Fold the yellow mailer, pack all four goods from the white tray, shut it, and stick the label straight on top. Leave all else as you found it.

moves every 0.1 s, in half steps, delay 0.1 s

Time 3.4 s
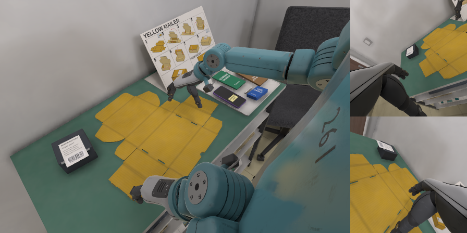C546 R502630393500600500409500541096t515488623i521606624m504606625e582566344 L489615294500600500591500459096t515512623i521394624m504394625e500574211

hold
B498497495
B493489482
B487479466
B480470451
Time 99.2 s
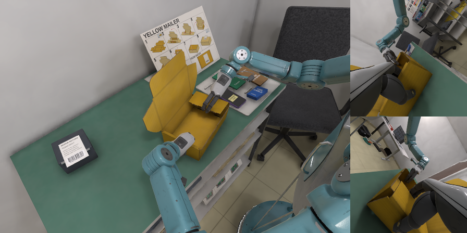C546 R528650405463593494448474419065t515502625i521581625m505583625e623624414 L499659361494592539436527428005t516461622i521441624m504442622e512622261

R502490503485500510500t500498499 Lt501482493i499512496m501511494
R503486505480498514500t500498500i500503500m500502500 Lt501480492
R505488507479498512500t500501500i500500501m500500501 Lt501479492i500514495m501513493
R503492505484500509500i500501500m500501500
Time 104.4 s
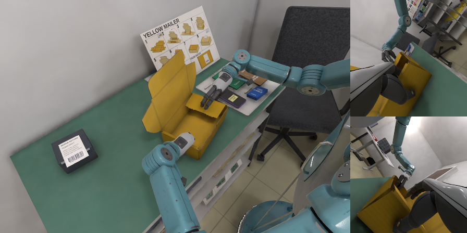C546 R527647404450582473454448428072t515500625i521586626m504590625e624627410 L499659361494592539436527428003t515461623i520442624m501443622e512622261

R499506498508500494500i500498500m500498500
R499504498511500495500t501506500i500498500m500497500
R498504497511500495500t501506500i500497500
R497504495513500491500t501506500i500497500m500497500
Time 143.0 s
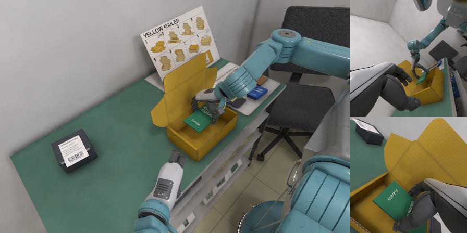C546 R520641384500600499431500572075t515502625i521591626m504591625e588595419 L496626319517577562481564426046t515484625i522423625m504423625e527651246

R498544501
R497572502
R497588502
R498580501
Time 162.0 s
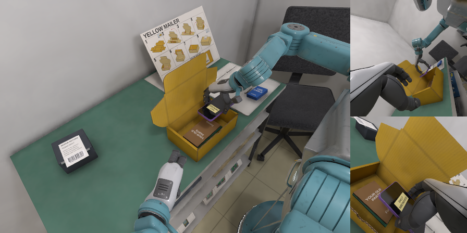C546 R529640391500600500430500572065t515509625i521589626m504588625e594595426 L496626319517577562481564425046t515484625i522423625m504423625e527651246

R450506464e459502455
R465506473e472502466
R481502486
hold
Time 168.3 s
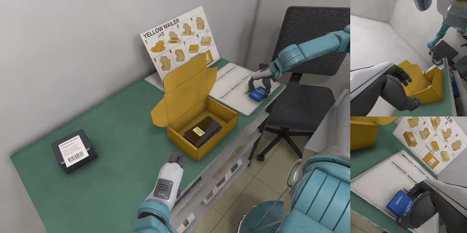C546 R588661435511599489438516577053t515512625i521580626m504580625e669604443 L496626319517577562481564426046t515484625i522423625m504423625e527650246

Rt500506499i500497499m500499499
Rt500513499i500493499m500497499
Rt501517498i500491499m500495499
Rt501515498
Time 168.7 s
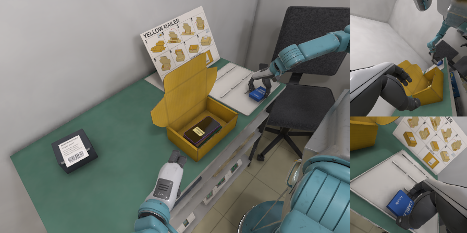C546 R588661435511599489438516577050t515514624i521579625m504579625e669604443 L496626319517577562481564426046t515484625i522423625m504423625e527650246

Rt501516498i500489499m500493499
hold
hold
R500492500
R500480500
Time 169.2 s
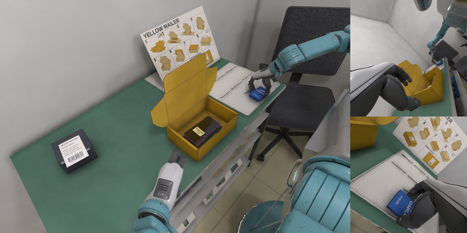C546 R588661435511599489438516577049t515514624i521578625m504579625e669604443 L496626319517577562481564426046t515484625i522423625m504423625e527650246

R504464495
R504452488
R483446468502498503500e472478509
R454448451506496505500
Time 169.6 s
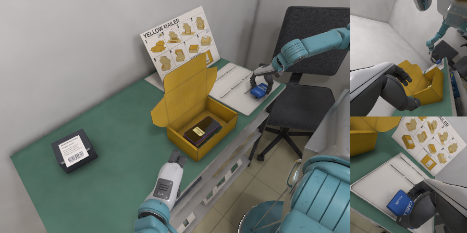C546 R589654434511599489438516577049t515514624i521578625m504579625e669602443 L496626319517577562481564426046t515484625i522423625m504423625e527650246

R429460440507494507500
R416472434507494507500
R410478433507496507500e369494504
R410480433506496508500e372490491
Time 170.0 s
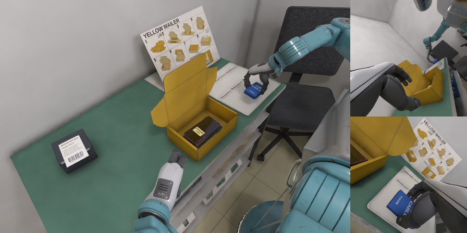C546 R573645421506600495434508575049t515514624i521578625m504579625e643599447 L496626319517577562481564426046t515484625i522423625m504423625e527650246

R410480433506494508500e381490483
R411480435506494508500e386490472
R412480437505496507500e388490461
R416480439e399488456
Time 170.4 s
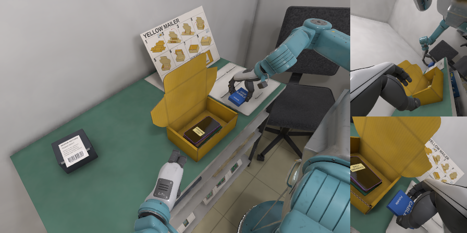C546 R553640407501600500431501572049t515514624i521578625m504579625e617597441 L496626319516577562481564425046t515484625i522423625m504423625e527651246

R430484449501500502500
R447488462
R471494479
hold
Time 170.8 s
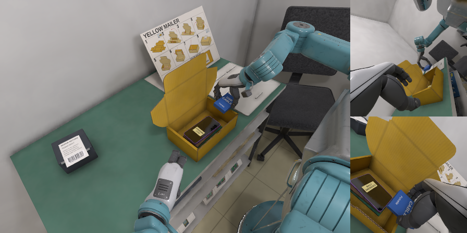C546 R540637397500600500431500572049t515514624i521578625m504579625e605596434 L496626319517577562481564426046t515484625i522423625m504423625e527650246

hold
hold
B500501500
B500510500
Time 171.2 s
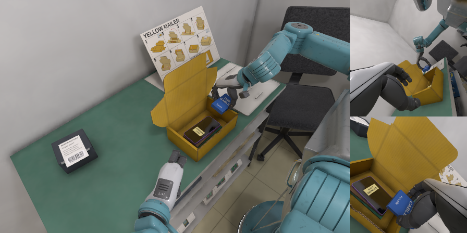C546 R539637397500600500431499572049t515514624i521578625m504579625e604596434 L496626319517577562481564426046t515484625i522423625m504423625e527650246

B500524499
B500538499
B501545499
B501543499
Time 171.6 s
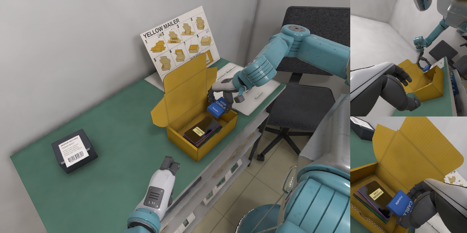C546 R530637388500600500431499572049t515514624i521578625m504579625e594596423 L488626311517577562481564426046t515484625i522423625m504423625e516650236

B500531500
B500514500
hold
hold
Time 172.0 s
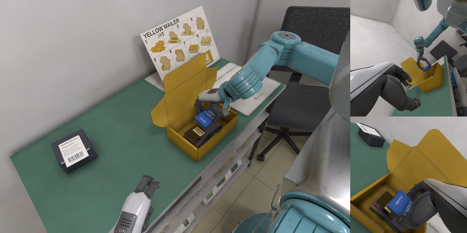C546 R522637380500600501431499573049t515514624i521578625m504579625e587596417 L479626302517577562481564426046t515484625i522423625m504423625e510650230

hold
hold
hold
hold
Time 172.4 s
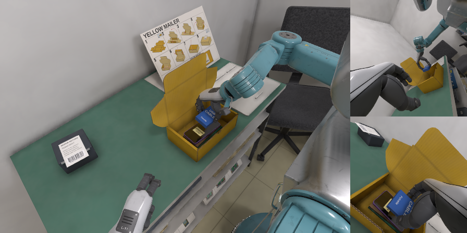C546 R523637381500600500431499573049t515514624i521578625m504579625e588596418 L480626303517577562480564426046t515484625i522423625m504423625e510650230

E494500
E473501
E443502
E415504
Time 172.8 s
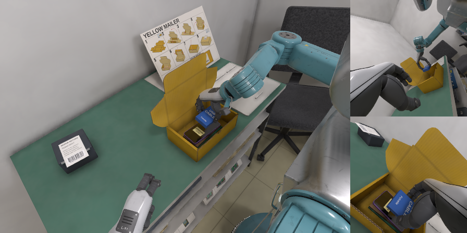C546 R523637381500600500431499573049t515514624i521578625m504579625e588596418 L480626303517577562480564426046t515484625i522423625m504423625e510650230

E404504
E414504
Rt502516498i499489499 E443503
hold
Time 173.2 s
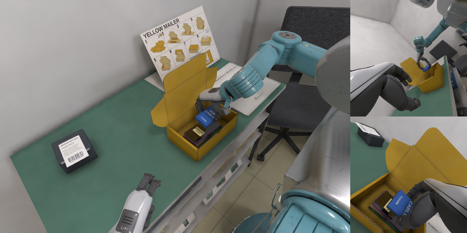C546 R523637381500600500431499573049t515514624i521578625m504579625e588596418 L480626303517577562480564426046t515484625i522423625m504423625e510650230

hold
hold
hold
hold
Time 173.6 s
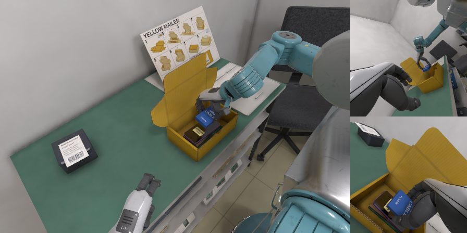C546 R523637381500600500431499573049t516514624i521578626m504578625e588596418 L480626303517577562480564426046t515484625i522423625m504423625e510650230

hold
R490512511
R482528520
R482558520
R488580512500498500500
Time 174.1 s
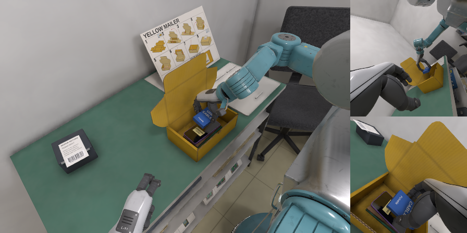C546 R520641383500600500431500573049t516514624i521578626m504578625e588597418 L480626303517577562480564426046t515484625i522423625m504423625e510650230

R493574505
R496552503
R499532502e503512499
R500518500t500512499i500492499m501495499e502502501
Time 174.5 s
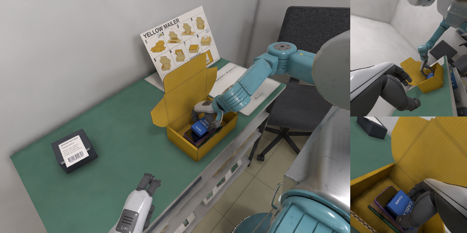C546 R519655384500600500431500572049t516514624i521578626m504578625e589606418 L480626303517577562480564426046t515484625i522423625m504423625e510650230

R500508500t500504500i500497500m500498500
R500506500t500499500i500501500m500501500
Rt500499500i500502500m500502500
Rt500498500i500502500m500502500
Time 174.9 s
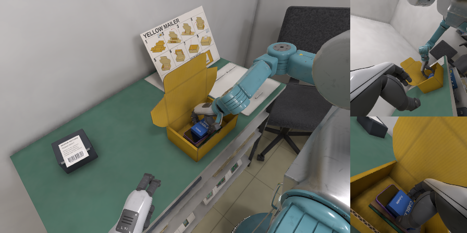C546 R519657385500600500431500572053t516512624i521580626m504580625e589606418 L480626303517577562480564426046t515484625i522423625m504423625e510650230

Rt500498500i500502500m500502500
Rt500496500i500505500m500505500
hold
hold
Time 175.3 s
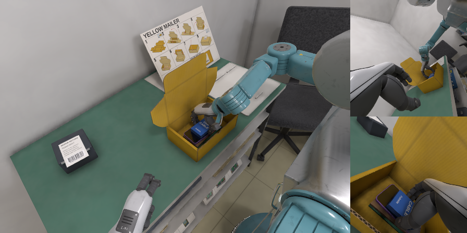C546 R519657385500600500431500572059t516509625i521584626m504583625e589606418 L480626303517577562480564426046t515484625i522423625m504423625e510650230

Rt499500500
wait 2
E509499
E532498
E561496
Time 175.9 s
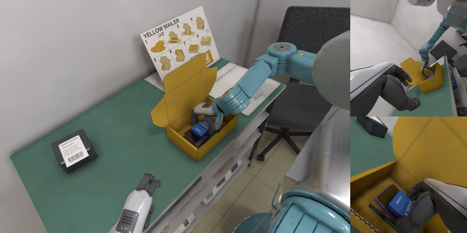C546 R519657385500600500431500572061t515509624i521585626m504585625e589606418 L480626303517577562480564426046t515484625i522423625m504423625e510650230

E579495
E577496
E553497
hold
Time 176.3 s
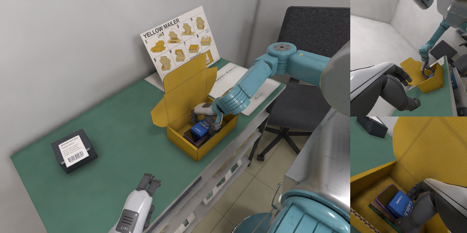C546 R519657385500600500431500572061t515509624i521585626m504585625e589606418 L480626303517577562480564426046t515484625i522423625m504423625e510650230

hold
hold
hold
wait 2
R501478499
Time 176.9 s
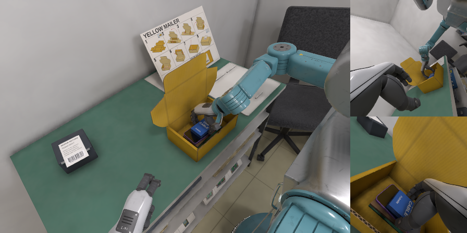C546 R519657385500600500431500572061t515509624i521585626m504585625e589606418 L480626303517577562480564426046t515484625i522423625m504423625e510650230

R503460497503496500500t500503500i500499500m500497500 L500496508500500497500t500503500i499497500m500497500
R503468497508476500500t500505500i500496500m500495500 L500474554506500486500
R503488497516456499500m500495500 L498450600511502474500
R501498499518446500500t500504500i500496500m500495500 L498438625515502468500i500499500
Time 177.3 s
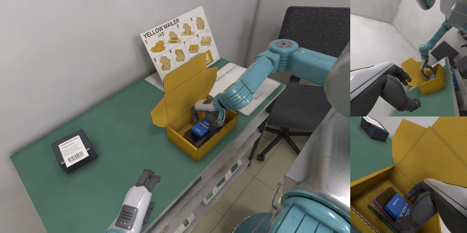C546 R519651384499600505423496563055t515512625i521583626m504582625e591602419 L480622311522574564485567428051t515486625i521420625m504420625e504649234

R502498496520444498500t500504500i500496500m500496500e526480517 L498436627513502467500
R503496495521444500500t500501500i500499500m500499500 L501436628515502465500
R503496497520446501500t500506499i500495499m500498499 L500440629516500467500
R503498497518446500500t500501500i500498500m500499500 L498450633516500467500
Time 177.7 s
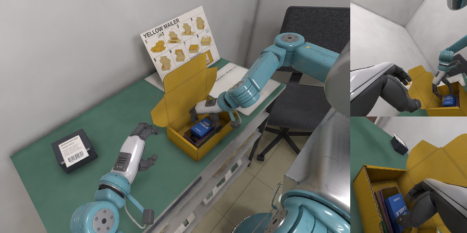C546 R520651384495598519404490525048t515515625i521579626m504578625e597599423 L480608339541560569501576434052t515487625i521420625m504420625e490644250

R503498497520444498500t500506499i500495499m500497499e529480514 L496462637516500467500
R503498497520444498500t500499500i501500500m500500501 L496474640515500465500
R504498499518444500500i500501500m500501500 L501484636515500468500
R504498499518446500500 L519502606510500481500
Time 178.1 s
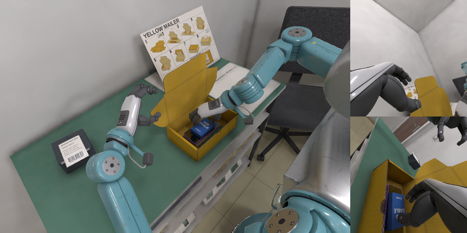C546 R520650384487595529401490488041t515520624i521575625m504576625e601596425 L480601364553543573517579441052t515487625i521420625m504420625e486645268

R504500499518450500500 L538518570
R503512497511468501500e514490504 L544524546501498499500
R501526499504488499500 L540522536505500503500
R500528500 L526518520527506521500e546534545
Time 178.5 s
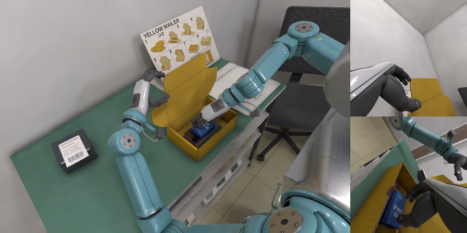C546 R520651383476591534411493454045t515517624i521577625m504577625e606593427 L487603382556536575524580444052t515487625i521420625m504420625e490647281

R499522501 L513514502550512541500
L510512491562520552500
R500514503t502500501 L512510487563524556500e503484543
Rt503500501 L512514487560528559500e479464537
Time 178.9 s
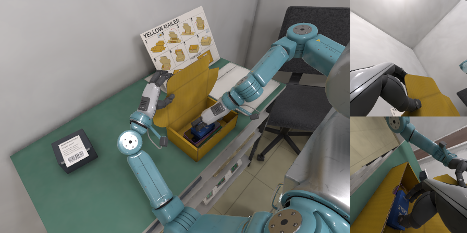C546 R520654383476591534412494453045t513517624i521577625m504577625e605595426 L492605383556524580492597477053t517487625i521418625m504420625e499651294

L511520485559530563500i501502500e472450547
Ri501500500 L512528487553530565500t494501499i501503500e470446545
Rt505500500 L509536489545526562500t493503499i502504500e463444528
Ri501499500 L505544490531520547500t493504499i502504500e472458514
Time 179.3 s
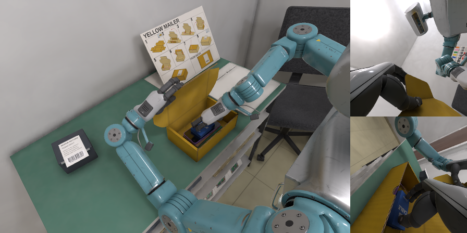C546 R520654383476591534412494453045t513517624i521577625m504577625e605594426 L495608379562518577454587517050t519483624i520418625m504420625e495644301

Rt505499501 L500554494518512532500t493507500
Rt506500501 L497562500502504509500i502503500
R500514503497500500500 L494560505491498490500t496508500
L496516504495500497500t498507500
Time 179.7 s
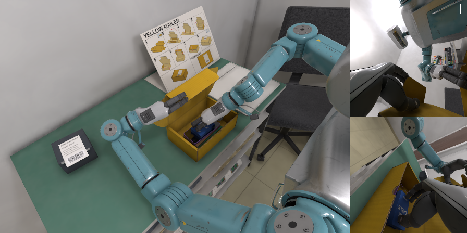C546 R520654383476591534412494453045t513517624i521577625m504577625e605594426 L496620378564520574439572533050t513485624i521419625m504420625e493641302

Rt507500501 L499464499504502510500t499506500
Ri500500501 L492436497491494490500t500504500i500503500
Rt507500501 L479436495470484457500t501501500
Rt508500500 L454456463473486460500t503496500i499503500m500501500
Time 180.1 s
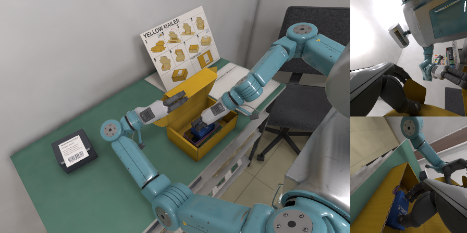C546 R520654383476591534412494453045t513517625i522577625m504577625e605594426 L495614378563520575441575530056t512491624i522420625m504420625e492640302

Rt508500500 L433476428487494479500t503489500i499505500m500503500
L442496429478496485500t503479498i499511499m500507499
Rt508500500i500500499 L467510454463494479500t503469493i499519496m500512498
L487510479471496483500t500503500i500496500m500500501
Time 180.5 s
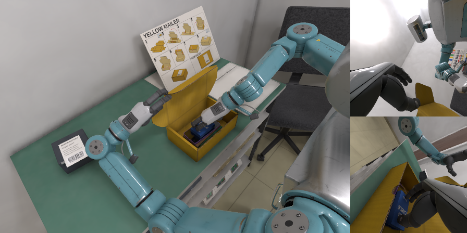C546 R520653383476591534412494453045t514516624i521576626m504577625e605594426 L484608365562522575458591507033t516475623i521430625m504425625e489644288

Rt509500500i499501499 Lm500496501
Rt509500501i500501500 L499502501t499517503
hold
Rt509500501
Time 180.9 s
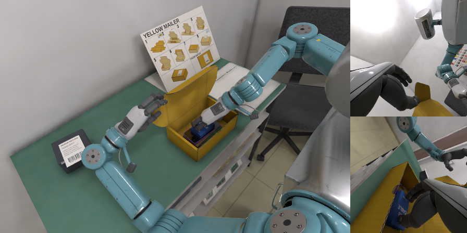C546 R520654383476591534412495453045t514517624i521577625m504577625e605594426 L483609363562525574463593499043t515482624i521424625m504424625e489645287

hold
Rt510500500
L497502503
hold
hold
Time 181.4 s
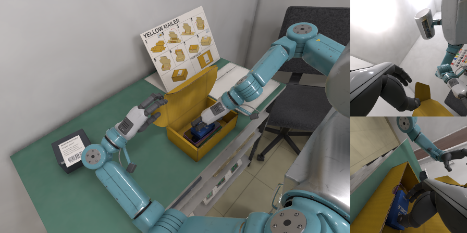C546 R520654383476591534412495453045t514517624i521577625m504577625e605594426 L483609364562525574463593499045t515483624i521423625m504423625e489645287

hold
Rt510500501 L492508488479496489500
L485514474459492478500
L481518466450490474500
L481518469449492473500
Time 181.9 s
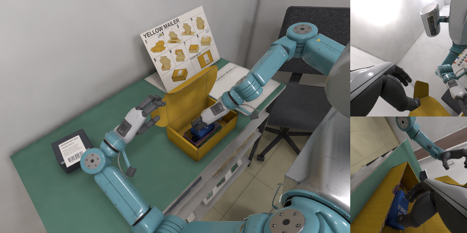C546 R520653383476591534412495453045t515517625i521577625m504577625e605594426 L481611360563533571473594479045t515483624i521423625m504423625e488646277

L479522473451492472500e487488434
L477526477451492472500e485482438
Rt510499500 L477528489452492473500e483478454
L474532501452490473500
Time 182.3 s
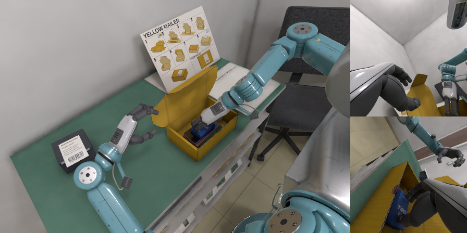C546 R520653383476591534412495453045t515517625i521577625m504577625e605594426 L477617354567544560494583445045t515483624i521423625m504423625e485642265

Rt511500500 L474534513450490474500
L476532521450492474500
L477532526452492473500
L477532526451490472500
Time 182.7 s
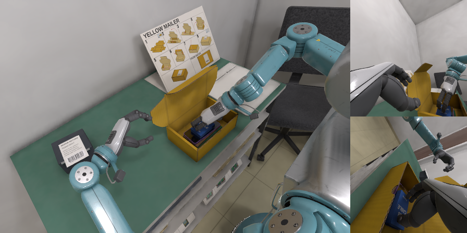C546 R520653383476591535412495453045t515517624i521577625m504577625e605594426 L472624356573550546513557419045t515483624i521423625m504423625e481636264

L477532526449490473500
L477532526450490474500
L479534527450492474500
L484532527455492476500
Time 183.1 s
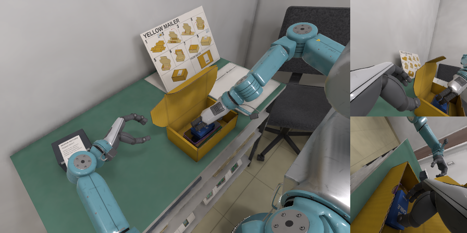C546 R520653383476591535412495453045t515517624i521577625m504577625e605594426 L468630360580550535526524406045t515483624i521423625m504423625e478632268

Rt510499500 L511520530471494486500
L541506531
L552500510
L550502485e504508453
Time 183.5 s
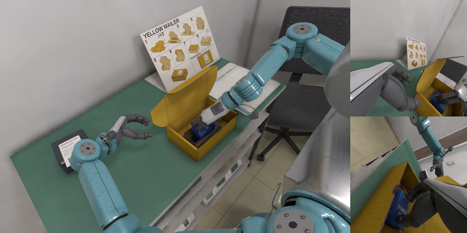C546 R520653383476591535412495453045t515517624i521577625m504577625e605594426 L472634367584547527530500405045t515483624i521423625m504423625e477630272

L549504467
L549506462
L551510468i500501500
L554510479
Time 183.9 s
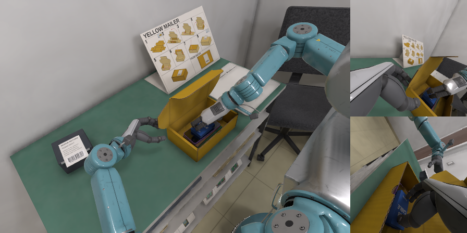C546 R520653383476591534412495453046t515516624i521577625m504577625e605594426 L481634361584547528531500405046t515483624i521422625m504423625e478631262

L557508495i500503500
L553504509i500505500
Rt511500501 L548502521
L542498529i501503500
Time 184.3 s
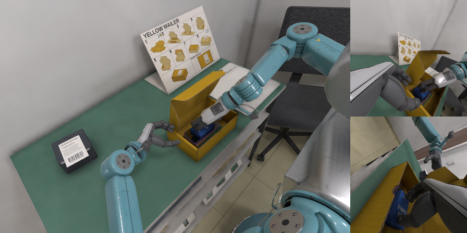C546 R520653383476591534412495453046t515516624i521577625m504577625e605594426 L493636359584547528531500405046t515484624i521422625m504423625e480633256

L532496536
L518496532
R501516501 L490498501i500499500
L461500465i500498500
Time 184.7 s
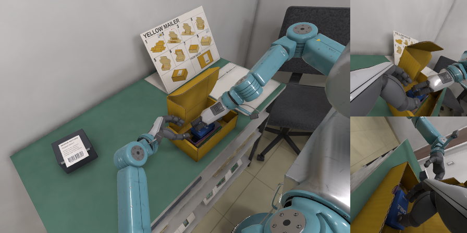C546 R520653383476591535412495453045t515517625i521577625m504577625e605594426 L500635365584547527531500405044t515484624i521426625m504424625e480634261

L428502443i500497500
Rt510499500 L413502441
L440502463
L478500487
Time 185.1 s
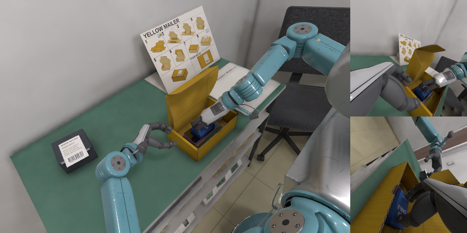C546 R520653383476591534412495453045t516517625i521577625m504577625e605594426 L487635355584547527531500405045t515483624i521424625m504424625e480632254

L497500500
hold
R501510501
R504476499
